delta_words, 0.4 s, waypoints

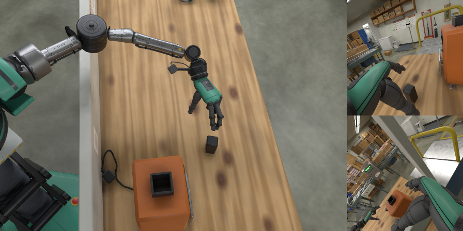R -320 669 113, 62 33 71, 66 27 -71, 96, tips 15 -12 123, 21 106 124, 4 106 125, -13 107 122, -28 104 102. L 125 1021 549, -9 87 -49, -66 32 68, 96, tips 15 12 123, 23 -106 124, 6 -106 125, -10 -40 66, -21 -39 60. Camera 1175, 2 88 48, 100 -3 0

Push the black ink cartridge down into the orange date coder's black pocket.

R right 0 L right 35 down 28 away 12 tipnear 5 ccw 22 tipleft 19t500500500i499500500m500500500r500500500l500500500
